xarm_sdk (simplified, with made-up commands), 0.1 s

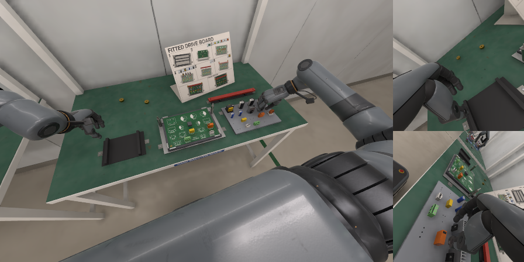R 444 -533 66, 18 -1 -98, 27 96 4, 17, tips 17 23 123, 26 69 125, 6 44 75, -13 41 66. L 527 229 149, 0 0 -100, -100 6 0, 35, tips 17 -21 124, 26 -72 125, 6 -72 125, -13 -40 66. Base. Head -21 56. Camera 116 -26 578, 52 -20 -83, -36 -93 0
right.set_servo_cartesian([443.7, -532.9, 66.2, 177.5, 10.4, 163.8])
right.set_gripper_position(155)
right.move_thumb(16.8, 22.6, 123.4)
right.move_index(25.5, 69.5, 125.4)
right.move_middle(5.6, 43.6, 74.6)
right.move_ring(-13.1, 40.6, 66.2)
left.set_servo_cartesian([527.1, 229.2, 149.1, -179.7, 0.0, -93.4])
left.set_gripper_position(306)
left.move_thumb(16.6, -21.1, 123.6)
left.move_index(25.8, -72.1, 124.8)
left.move_middle(5.6, -72.2, 124.8)
left.move_ring(-13.1, -40.3, 66.3)
base.move(0.0, 0.0, 0.0)
head.move(-21.2, 56.2)

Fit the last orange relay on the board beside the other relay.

right.set_servo_cartesian([441.8, -544.2, 57.2, 177.9, 10.2, 163.8])
right.set_gripper_position(156)
right.move_thumb(16.9, 22.4, 123.5)
right.move_index(25.2, 68.8, 125.4)
right.move_middle(5.6, 43.5, 74.6)
right.move_ring(-13.4, 40.6, 65.5)
left.set_servo_cartesian([527.2, 229.4, 149.5, -179.7, 0.0, -93.4])
left.move_thumb(16.7, -21.7, 123.6)
left.move_index(26.2, -71.6, 124.8)
left.move_middle(5.6, -71.4, 124.7)
left.move_ring(-13.2, -40.3, 66.4)
